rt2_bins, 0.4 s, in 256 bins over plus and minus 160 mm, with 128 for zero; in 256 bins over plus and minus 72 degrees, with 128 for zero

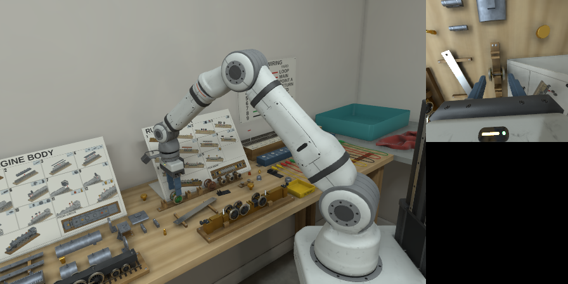R 565 -283 921, 0 0 -100, 64 -77 0, 50. Base. Camera 289 590 1403, 13 -94 -33, -99 -11 -9

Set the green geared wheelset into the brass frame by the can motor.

0 128 128 112 128 128 128 140 128 128 128
